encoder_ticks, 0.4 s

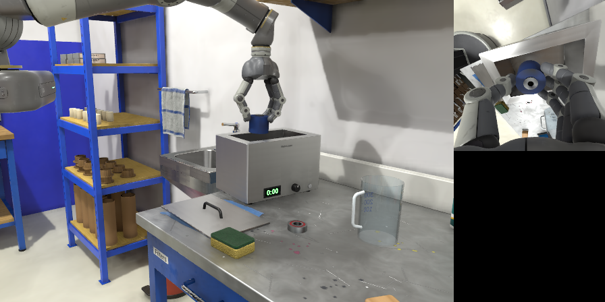R joints 14 74 69 62 145 -97 -106, 736 183 1036, -2 -1 -100, 100 -3 -2, 53, tips 0 -37 176, 30 30 177, 0 40 179, -30 30 178. Torso joints 891. Camera 332 -926 1179, 26 94 -22, 96 -26 0
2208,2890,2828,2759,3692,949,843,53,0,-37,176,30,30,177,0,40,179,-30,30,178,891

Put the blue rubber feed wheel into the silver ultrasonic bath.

2205,2904,2822,2758,3677,965,838,38,0,-31,175,30,29,177,0,29,177,-30,30,178,891
